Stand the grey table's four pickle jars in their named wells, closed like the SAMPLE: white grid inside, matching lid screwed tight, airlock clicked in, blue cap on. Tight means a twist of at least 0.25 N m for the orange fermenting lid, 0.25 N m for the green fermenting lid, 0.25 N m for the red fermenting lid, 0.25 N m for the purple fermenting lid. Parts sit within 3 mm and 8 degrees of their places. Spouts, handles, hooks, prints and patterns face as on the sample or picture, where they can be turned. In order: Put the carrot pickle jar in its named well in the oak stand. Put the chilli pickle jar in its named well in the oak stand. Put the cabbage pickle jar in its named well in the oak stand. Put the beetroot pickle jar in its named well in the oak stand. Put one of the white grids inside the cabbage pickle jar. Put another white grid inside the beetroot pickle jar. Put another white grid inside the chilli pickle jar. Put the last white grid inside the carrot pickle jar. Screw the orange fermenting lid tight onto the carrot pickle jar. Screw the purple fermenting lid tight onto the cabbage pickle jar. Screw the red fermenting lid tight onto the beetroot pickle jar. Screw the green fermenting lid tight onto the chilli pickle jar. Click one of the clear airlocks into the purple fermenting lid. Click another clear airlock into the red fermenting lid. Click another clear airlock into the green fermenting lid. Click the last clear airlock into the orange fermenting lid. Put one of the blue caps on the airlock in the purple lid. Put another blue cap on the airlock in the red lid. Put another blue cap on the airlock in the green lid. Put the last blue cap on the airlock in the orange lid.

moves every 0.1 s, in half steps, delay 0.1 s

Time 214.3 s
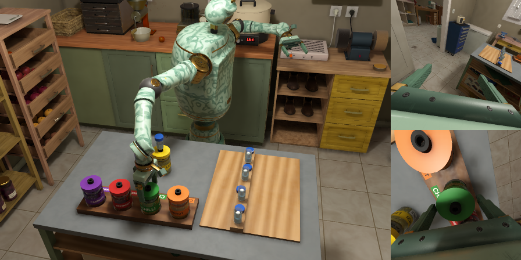C535 R446752501501600500464501407096e447675570 L638716737528534410405500470110e558701819

R498498501500496500500
R499500498500478500500
R500500500500456500500
R500500500500432500500
R498500501500416500500
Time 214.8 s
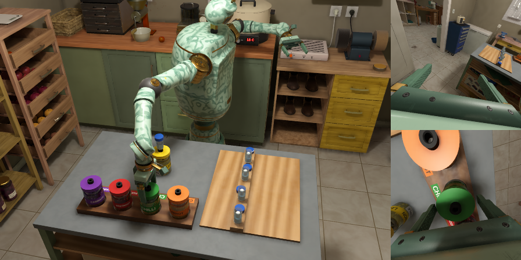C535 R446752501501600500485500401096e447676570 L638716737528534410405500470110e558701819

R500500500500410500500
R500500500502408499500
R500500500502408499500
R500500500500410500500
R500500500500408500500
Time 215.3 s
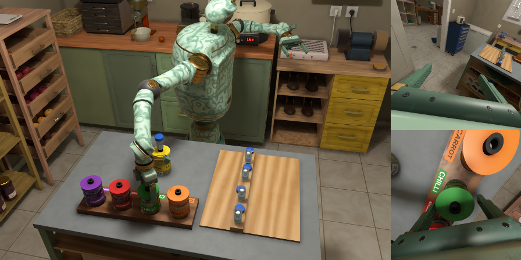C535 R446752501502600500562499422096e445679571 L638716737528534410405500470110e558701819

R500500500500410500500
R500500500500424500500e493518504
R498498501500442500500
R500500500500468500500
R500500500500488500500
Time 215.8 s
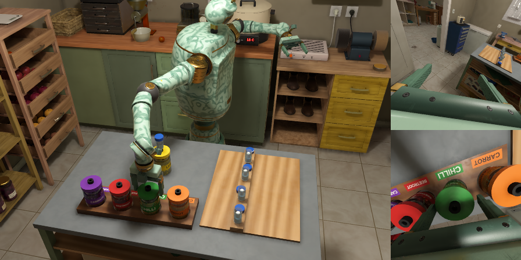C535 R446752501502600500598498478096e443682572 L638716737528534410405500470110e558701819

hold
R500500500500500500460
R500500500500502500460
R501500502500502500460
R500500500500500500490
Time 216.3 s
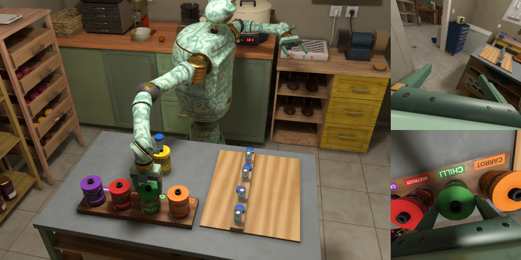C535 R446752501502600500598498480083e443682572 L638716737528534410405500470110e558701819

R500500500500502500490
R500508500500516500490
R500518500500530500500
R500528500500538500500
R500536497500540500500
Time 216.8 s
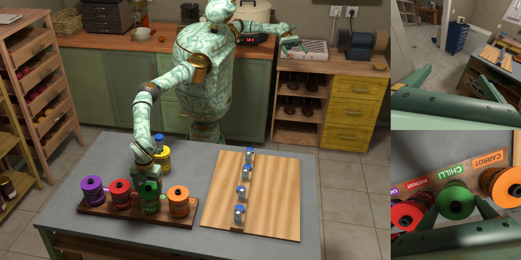C535 R446752501502600500594498467083e444682571 L638717738528534410405500470110e558701819

R500538497502546499500
R503538497502558499500
R503540497502576499500
R503540497502590499500
R503540497502596499500
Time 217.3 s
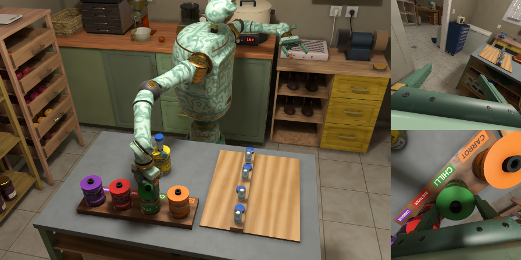C535 R446752501501600499559499419083e446680570 L638717738528534410405499470110e558701819

R504540499502600499500
R505540496500600500500
R506540498502596499500
R505540496500582500500
R506540498500566500500
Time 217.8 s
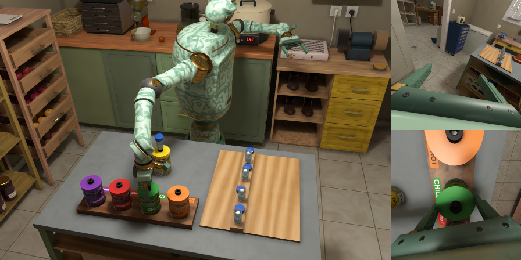C535 R446752501501600500480500402083e448677569 L638717738528534410405499470110e558701819

R505540496500538500500
R506540498500516500500
hold
hold
R503524497500518500500
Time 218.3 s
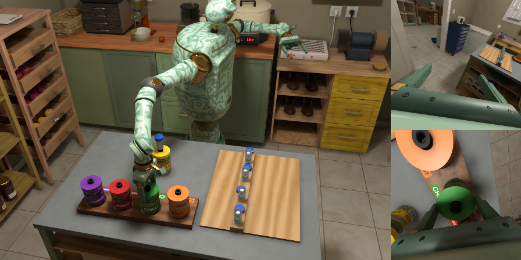C535 R446752501501600500465500406083e448676569 L638717738528534410405499470110e558701819

R503510497500534500500
R500506497500538500500
R500506497499536498515
R500506500499524498500
hold
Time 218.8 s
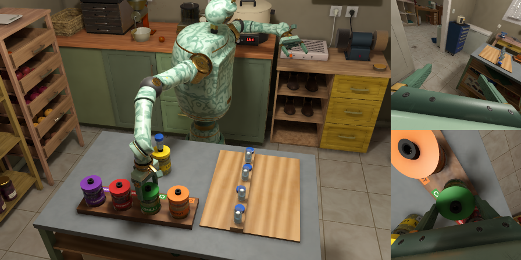C535 R446753501502600500442501419097e448674569 L638716737528534410405500470110e558701819

hold
R500498500
R500494500e495502504
R499488498e494502505
R500484500
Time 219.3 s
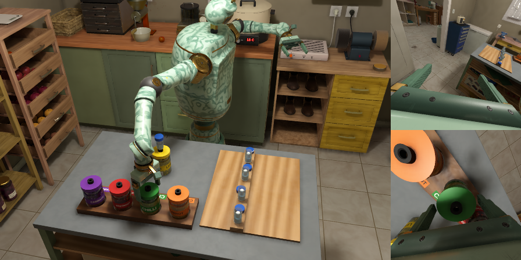C535 R446752501502600499441501420098e447675570 L638716737528534410405500470110e558701819

R503480500500500500496
R525474495497500497500
R550470488495498494491
R577472481491498489500
R598474477490498488491
